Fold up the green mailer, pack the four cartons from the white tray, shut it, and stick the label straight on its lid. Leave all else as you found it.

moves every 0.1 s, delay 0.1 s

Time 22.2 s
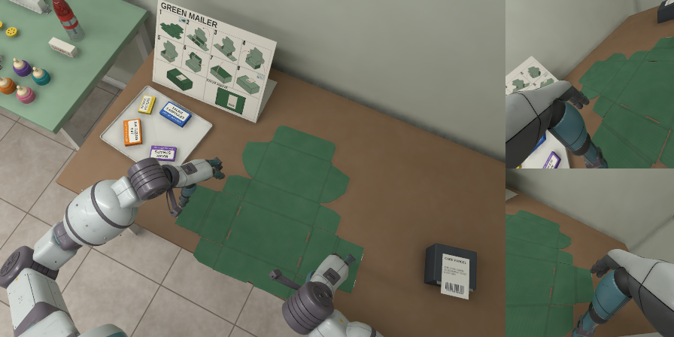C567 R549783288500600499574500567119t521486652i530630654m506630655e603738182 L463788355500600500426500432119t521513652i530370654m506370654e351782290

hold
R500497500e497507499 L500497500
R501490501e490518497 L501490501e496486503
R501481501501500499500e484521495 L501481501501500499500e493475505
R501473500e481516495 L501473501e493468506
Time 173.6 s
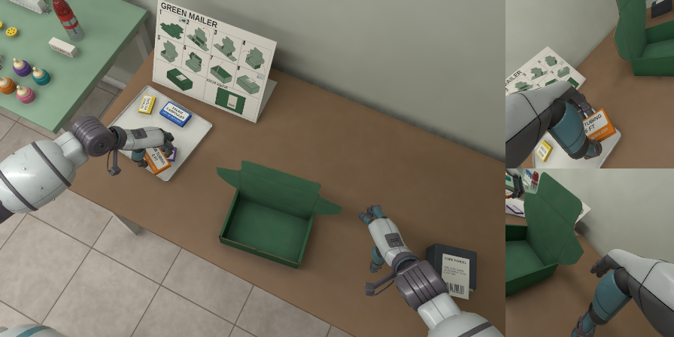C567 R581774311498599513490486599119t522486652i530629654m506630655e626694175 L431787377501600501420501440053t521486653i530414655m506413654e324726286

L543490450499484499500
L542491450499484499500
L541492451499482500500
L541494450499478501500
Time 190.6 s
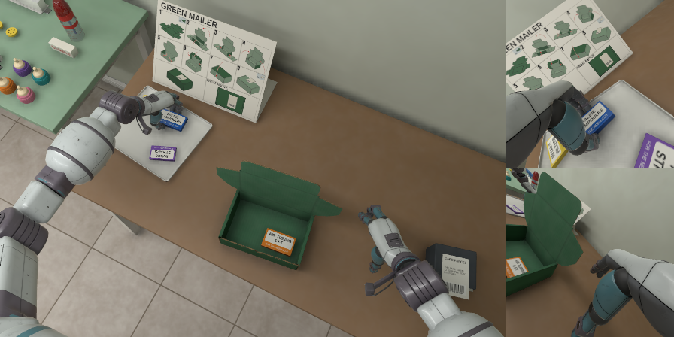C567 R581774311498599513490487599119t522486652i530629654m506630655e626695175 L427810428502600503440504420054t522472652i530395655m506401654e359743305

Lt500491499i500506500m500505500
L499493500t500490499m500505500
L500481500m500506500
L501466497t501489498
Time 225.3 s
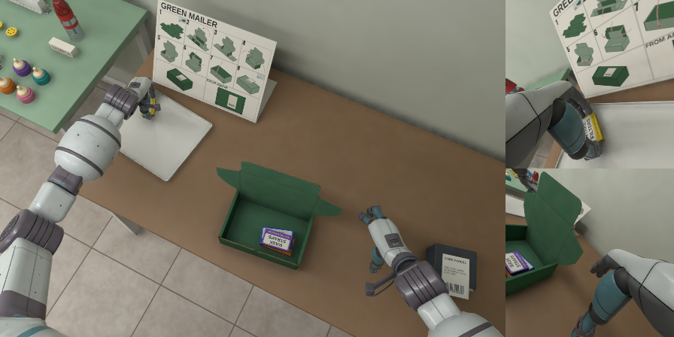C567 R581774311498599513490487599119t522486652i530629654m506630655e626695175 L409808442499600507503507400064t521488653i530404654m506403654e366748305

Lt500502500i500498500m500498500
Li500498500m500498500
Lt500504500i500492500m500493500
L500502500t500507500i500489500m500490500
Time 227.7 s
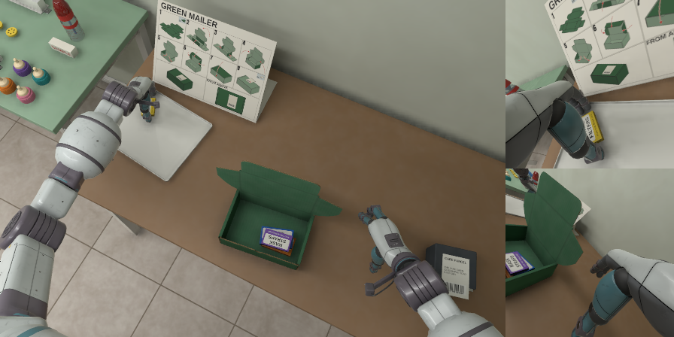C567 R581774311498599513490487599119t522486652i530629654m506630655e626695175 L409810442500600501503501400083t521495654i530393655m505391655e368747307

Lt500497500i500504500m500505500
Lt500496500i500504500m500505500
Lt500495500i500505500m500505500
Li500505500m500505500
Lt500495500i500505500m500505500
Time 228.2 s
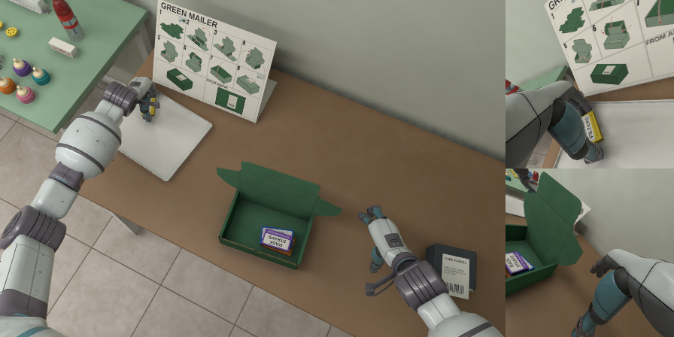C567 R581774311498599513490487599119t522486652i530629654m506630655e626695175 L409810442500600501503501400075t521493653i530400655m506397655e368747307

Lt500494500i500505500m500505500
Li500505500m500505500
Lt500499500i500501500m500505500
Lm500505500
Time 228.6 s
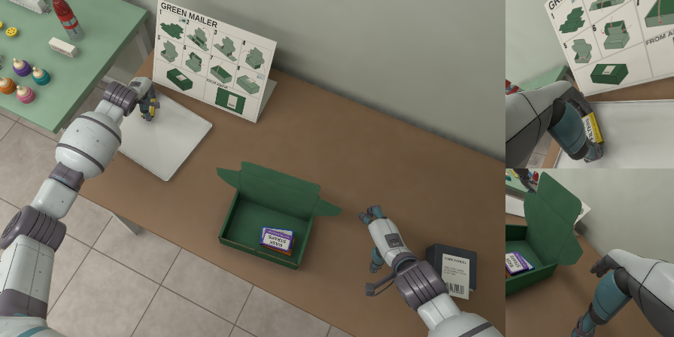C567 R581774311498599513490487599119t522486652i530629654m506630655e626695175 L409810442500600502503501400068t521492653i530404655m506403655e368747307

Lt500496500i500503499m500501499
Lt500490500i500506499m500501499
Lt501484500i500508499m500502499
Li500508499m500504499
Lt501484499i500509499
hold
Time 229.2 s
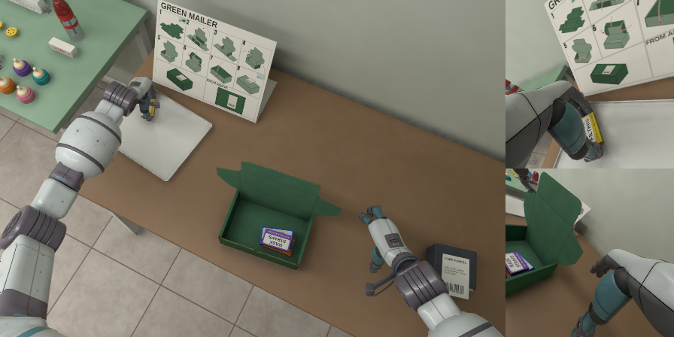C567 R581774311498599513490487599119t522486652i530629654m506630655e626695175 L409810442500600501503501400066t521491653i530405654m506404654e368747307

hold
hold
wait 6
L500491500e494496501
L500478500
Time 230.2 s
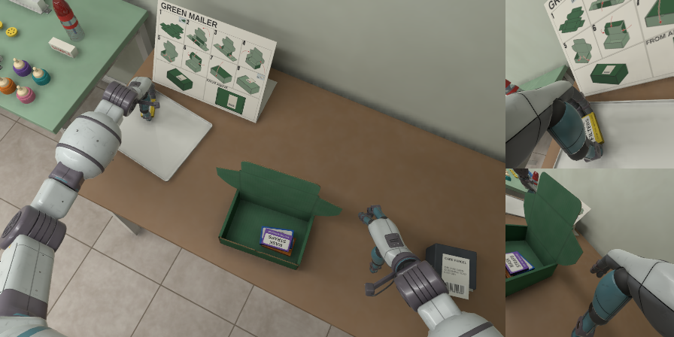C567 R581774311498599513490487599119t522486652i530629654m506630655e626695175 L409809442500600501503501400065t521490653i530405654m505404654e368746307

L502461497
L506457487500501500500
L513467470500502500500
L521482454499504500500
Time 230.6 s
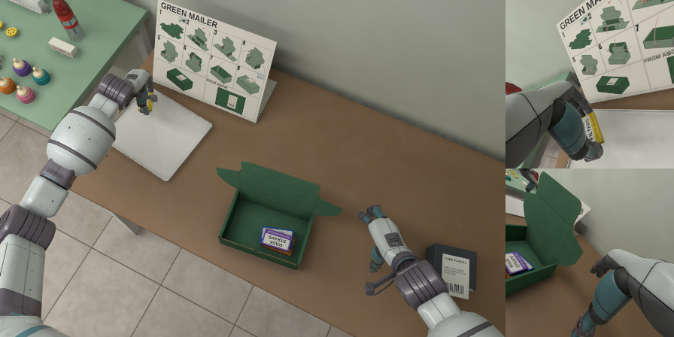C567 R581774311498599513490487599119t522486652i530629654m506630655e626694175 L410795439500600502502502400065t521490653i530405654m505404654e363744307

L525492445499504500500
L526492444499504500500
L526492444499504500500e478504477
L527493443498505500500
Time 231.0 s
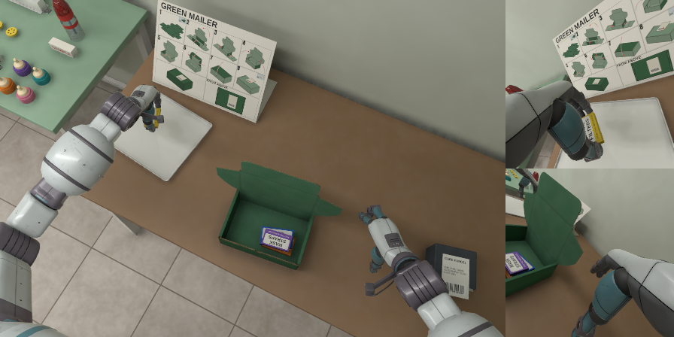C567 R581774311498599513490486599119t522486652i530629654m506630655e626694175 L422791415500600503496503400065t521490653i530405655m505404654e351748294

L527492443498505500500
L526492443498505499500
L526492444499504499500
L526492444499504500500
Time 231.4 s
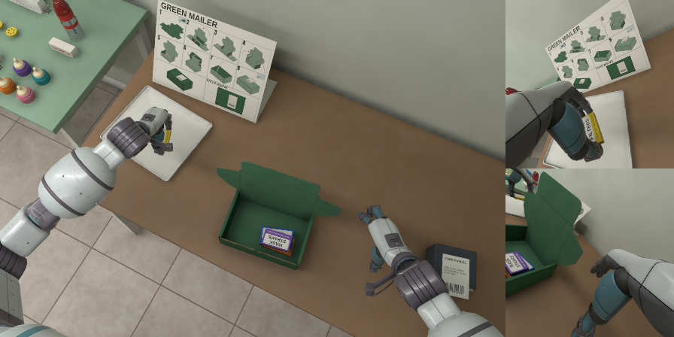C567 R581774311498599513490487599119t522486652i530629654m506630655e626694175 L432787393500600503490503401065t521490653i530405655m505404654e345750286

L527493444498504500500
L527492444498505500500
L526492444498505500500e496505489
L526493443499505500500e498506490
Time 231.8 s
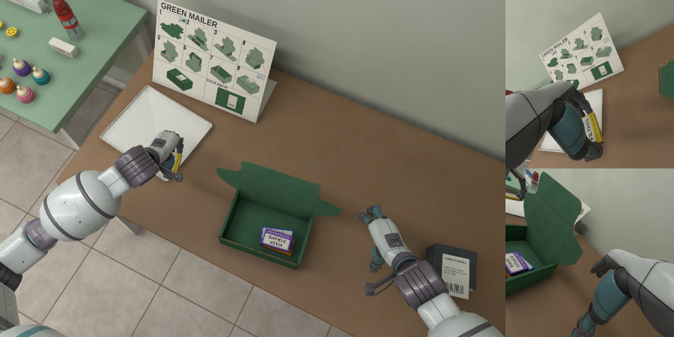C567 R581774311498599513490487599119t522486652i530629654m506630655e626695175 L443784371500600503484503401065t521490653i530405655m505404654e343752280

L529494445499505500500e503509491
L533494447499506500500e510512493
L536494449499508500500
L539498451498508500500
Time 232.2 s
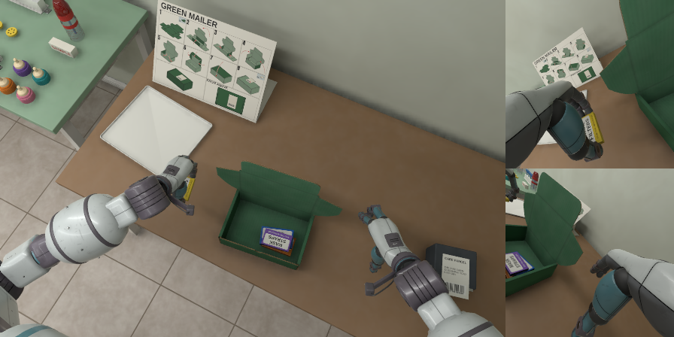C567 R581774311499599514490486599119t522486652i530629654m506630655e626695175 L454781353501600503478503403065t521490653i530405655m505404654e344755277

L543499458499507500500
L549499465499505500500
L554501474
L558503481e556523509
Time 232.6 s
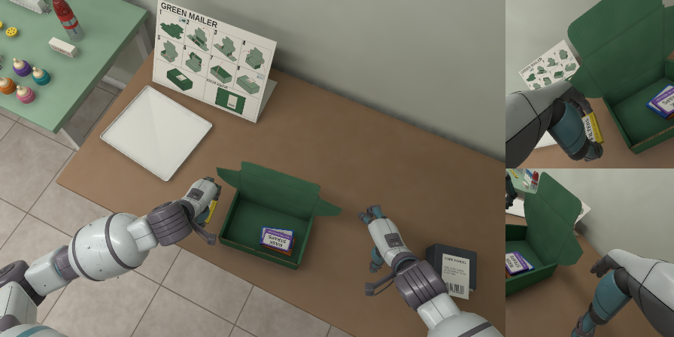C567 R581774311499599513490487599119t522486652i530629654m506630655e626695175 L474781336501600502469502405065t521490653i530405655m505404654e361766277

L557506486e556519509
L552510488
L537523494
L523535501
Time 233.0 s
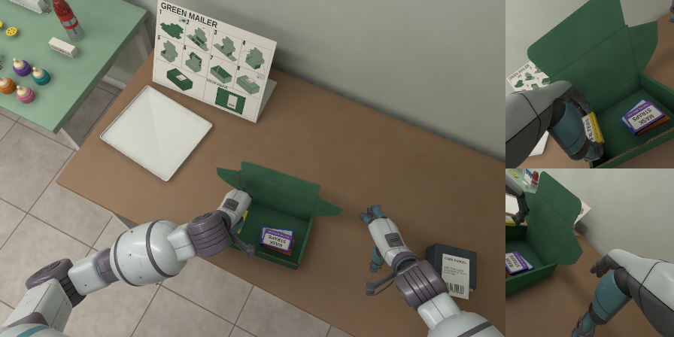C567 R581774311498599513490487599119t522486652i530629654m506630655e626695175 L495786331500600502469502405065t521490653i530405655m505404654e381773279

L509544504
L502546503e492504488
L499542502
L499537501
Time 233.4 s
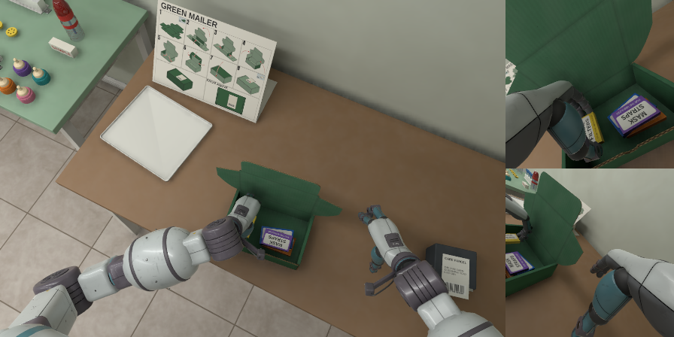C567 R581774311498599513490487599119t522486652i530629654m506630655e626695175 L498803333500600501469501405065t521490653i530405655m505404654e380775275

L499527500
L499519500
L499511500
hold
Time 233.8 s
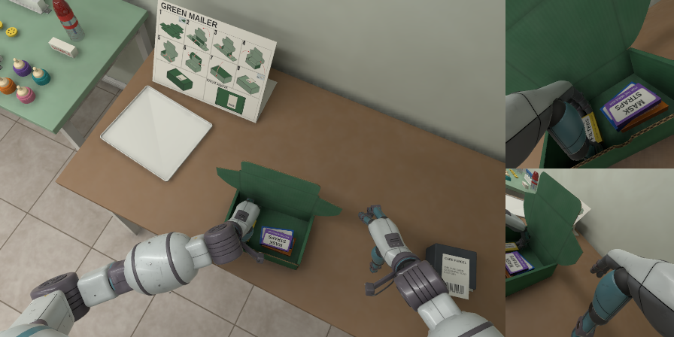C567 R581774311498599513490486599119t522486652i530629654m506630655e626695175 L498811333500600502469502405065t521490653i530405654m505404654e379776272

hold
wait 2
Lt500493500i500505500m500502500
L499502500t501500500i500500501m500501500
Lt500501500i500499500m500499500
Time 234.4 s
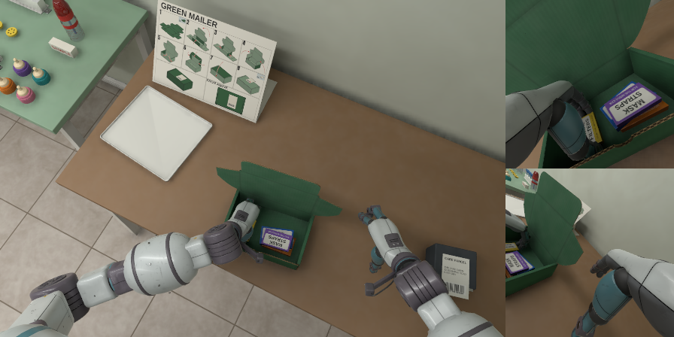C567 R581774311498599513490487599119t522486652i530629654m506630655e626695175 L498811333501600502469502405065t521490653i530405655m505403654e379776272

L500499500
L499486499t499500500i500498500m500498500
L499471499t500501500e501496510
L499460498t500504500i500494500m500495500
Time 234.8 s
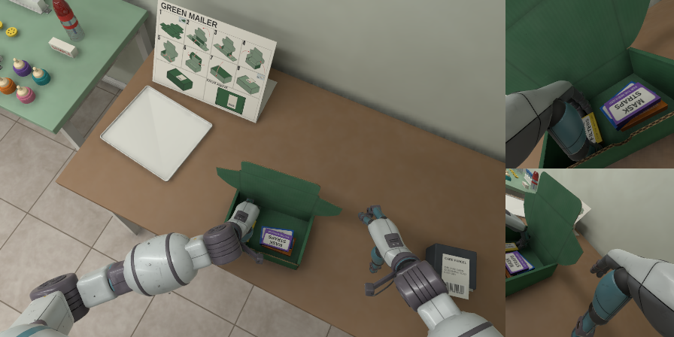C567 R581774311498599513490487599119t522486652i530629654m506630655e626695175 L497810332501600502469502405069t522492653i530403655m505402654e379776272

L499459497t500506500i500488500m500490500
L499459497t500506500i500487500m500489500
L499462497t500503500m500492500
L499476498t500499500
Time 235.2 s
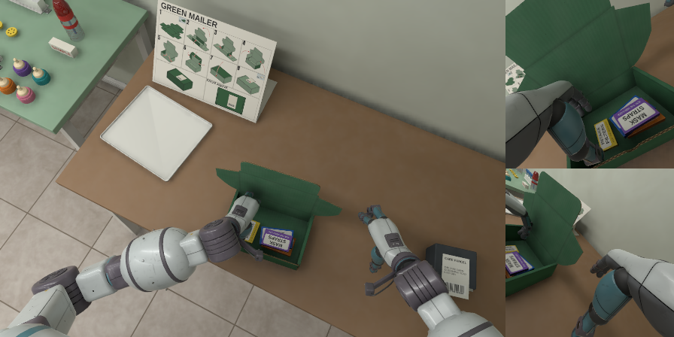C567 R581774311498599513490487599119t522486652i530629654m506630655e626695175 L497792331501600502469502405087t521498653i530390655m505391654e381774277

hold
L500499500t500497500
hold
hold
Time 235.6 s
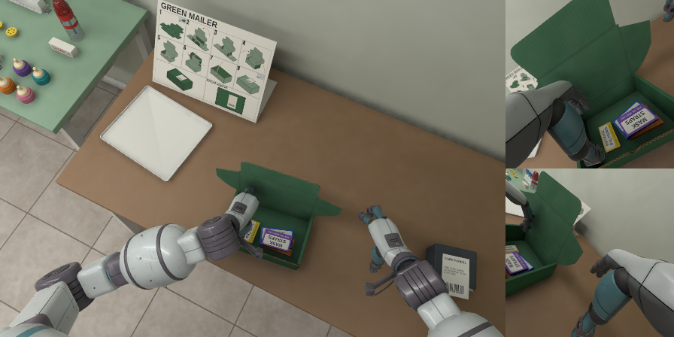C567 R581774311498599513490487599119t522486652i530629654m506630655e626695175 L497787331501600502469502405086t521496653i530389655m505389654e382774278

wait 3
L501499500
hold
L500500500
hold
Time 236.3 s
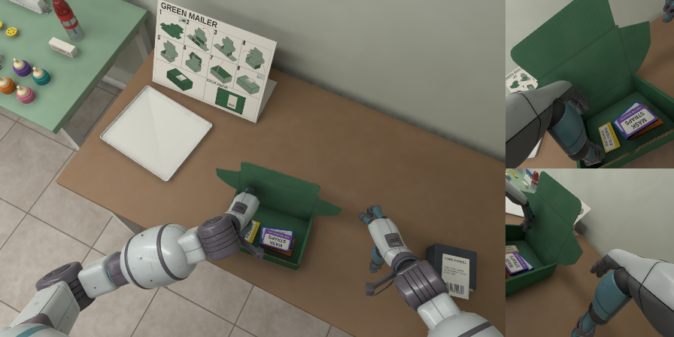C567 R581774311498599513490487599119t522486652i530629654m506630655e626695175 L497787331501600502469502405086t521495653i530389655m505389654e382774278

hold
B496500500
B484500500
B467500500
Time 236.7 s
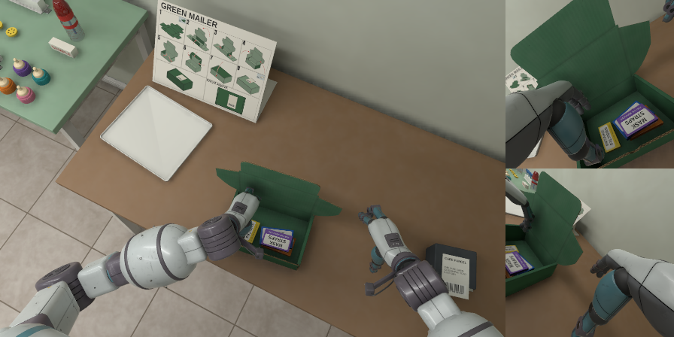C567 R581775311498599513490487599119t522486652i530629654m506630655e626695173 L497787330500600502469502405086t521495653i530389655m505389654e382774276

B452500500
B444500500
B445500500
B455500500
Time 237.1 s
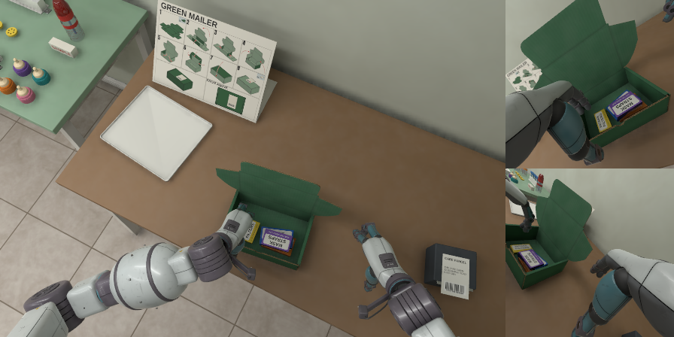C567 R574774292498599513490487599119t522486652i530629654m506630655e618695154 L489787312501600502469502405086t521495653i530389655m505389654e374774257

B471500500
hold
hold
hold
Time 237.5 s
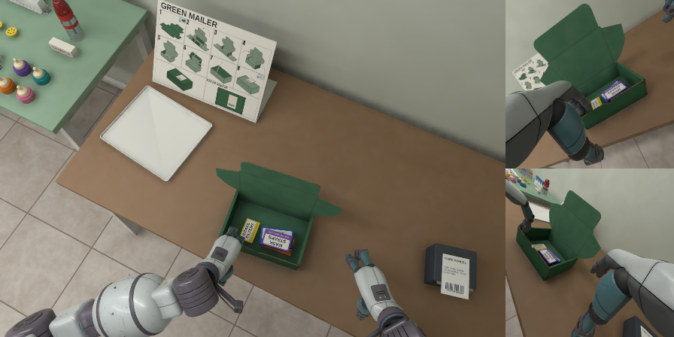C567 R570774282499599514490486599119t522486652i530629654m506630655e615695147 L486787302501600502469503405086t521495653i530389655m505389654e371774250

hold
hold
hold
hold
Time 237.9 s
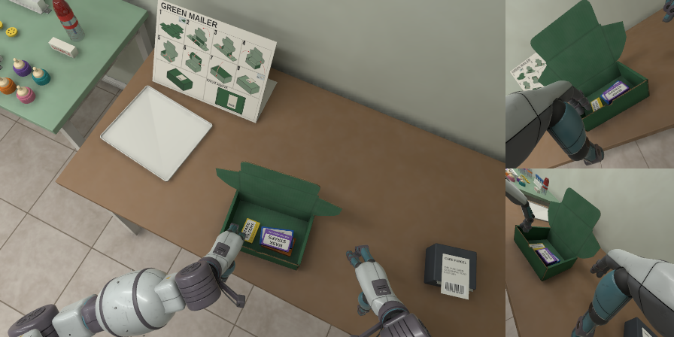C567 R570774283498599513490487599119t522486652i530629654m506630655e616695148 L486787303501600502469502405086t521495653i530389655m505389654e372774251

hold
hold
hold
Rt500505501i500499500 Lt500498500m500501500
